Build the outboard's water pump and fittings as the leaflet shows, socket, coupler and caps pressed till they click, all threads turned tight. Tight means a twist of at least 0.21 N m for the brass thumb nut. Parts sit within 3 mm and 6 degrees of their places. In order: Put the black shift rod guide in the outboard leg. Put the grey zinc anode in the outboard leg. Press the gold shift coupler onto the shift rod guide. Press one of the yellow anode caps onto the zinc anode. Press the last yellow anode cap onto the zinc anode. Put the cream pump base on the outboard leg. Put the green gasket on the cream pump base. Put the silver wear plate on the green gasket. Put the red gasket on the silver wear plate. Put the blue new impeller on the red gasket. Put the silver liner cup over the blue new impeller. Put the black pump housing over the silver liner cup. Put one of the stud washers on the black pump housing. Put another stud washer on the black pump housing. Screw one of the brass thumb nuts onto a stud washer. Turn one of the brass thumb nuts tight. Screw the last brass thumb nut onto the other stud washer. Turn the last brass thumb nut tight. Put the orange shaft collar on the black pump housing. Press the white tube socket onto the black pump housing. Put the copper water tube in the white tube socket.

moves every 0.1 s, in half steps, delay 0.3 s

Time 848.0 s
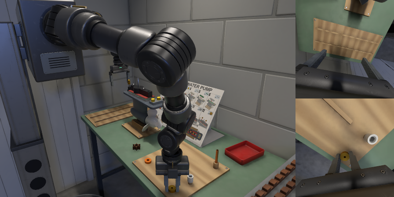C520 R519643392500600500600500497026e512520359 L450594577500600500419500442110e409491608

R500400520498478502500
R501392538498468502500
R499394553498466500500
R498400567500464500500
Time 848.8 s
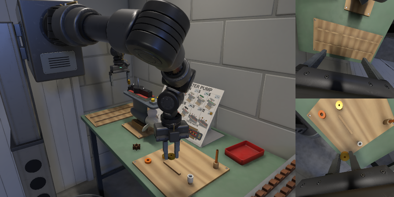C520 R519612402501600500598499520026e507508352 L450594577500600500419500442110e409491608

R487424600500464500500e561452591 Le498500500
R484428602500464500500e559434603
R482432603500464500500e551430615
R478434605500464502500e543422616
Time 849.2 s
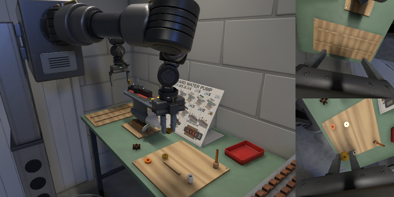C520 R517595418500600500591500542026e516504362 L450594577500600500419500442110e409491608

R476438606500466502500e531424620
R474438606500466500500e523430620
R472444606500466500500e515442619
R470448607500464500500e508450614
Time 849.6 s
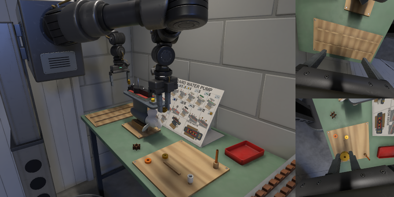C520 R514582437500600500578500562026e526491383 L450594577500600500419500442110e409491608

R469450609500464500500e499452618
R465454610500464500500e492458617
R463456610500466500500e486462614
R460462609500466502500e479468611
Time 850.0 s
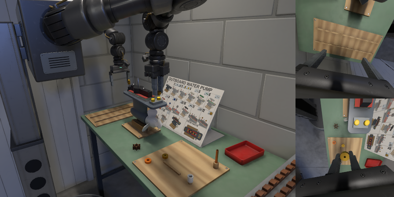C520 R508570460500600500560500580026e529476411 L450594577500600500419500442110e409491608

R457466611500466500500e473470612
R455470612502464500500e467474609
R451476612502464500500e462480608
R448482611502464500500e456486607
